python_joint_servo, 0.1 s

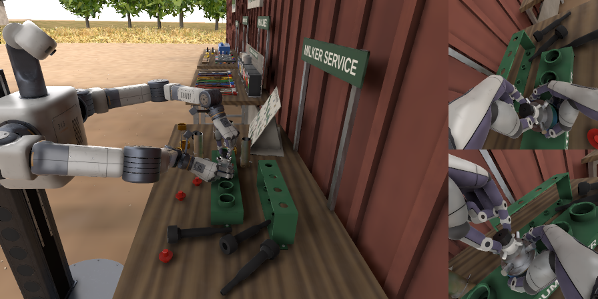R joints 85 -1 -113 87 -164 81 4, 636 127 84, 68 57 -46, 64 -77 0, 65, tips 16 7 124, 24 87 125, 7 88 125, -10 43 56, -22 42 51. L joints 91 40 -86 85 93 -58 -6, 638 129 157, 0 1 -100, -64 77 1, 13, tips 16 -28 124, 15 -66 126, 6 -45 63, -10 -42 56, -22 -42 51. Torso joints 585. Base. Camera 600 -856 641, 3 90 -43, 100 -3 1
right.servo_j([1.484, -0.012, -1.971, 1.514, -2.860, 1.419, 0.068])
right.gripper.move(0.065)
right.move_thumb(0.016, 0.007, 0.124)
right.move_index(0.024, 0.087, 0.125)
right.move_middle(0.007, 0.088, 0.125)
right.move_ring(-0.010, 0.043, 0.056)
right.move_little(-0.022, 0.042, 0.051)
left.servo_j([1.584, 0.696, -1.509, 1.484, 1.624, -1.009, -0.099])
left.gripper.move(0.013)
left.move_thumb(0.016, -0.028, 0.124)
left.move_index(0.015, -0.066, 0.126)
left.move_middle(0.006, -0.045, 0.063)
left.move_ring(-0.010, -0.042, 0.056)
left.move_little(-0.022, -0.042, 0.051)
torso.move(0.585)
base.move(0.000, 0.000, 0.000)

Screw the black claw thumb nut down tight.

right.servo_j([1.483, -0.012, -1.973, 1.513, -2.860, 1.416, 0.067])
right.gripper.move(0.050)
right.move_thumb(0.015, 0.037, 0.119)
right.move_index(0.023, 0.073, 0.124)
right.move_middle(0.006, 0.072, 0.122)
right.move_ring(-0.011, 0.043, 0.056)
left.servo_j([1.498, 0.606, -1.352, 1.253, 1.862, -1.227, -0.717])
left.gripper.move(0.000)
left.move_thumb(0.015, -0.040, 0.120)
left.move_index(0.017, -0.051, 0.121)
left.move_middle(0.006, -0.044, 0.063)
left.move_ring(-0.011, -0.043, 0.055)
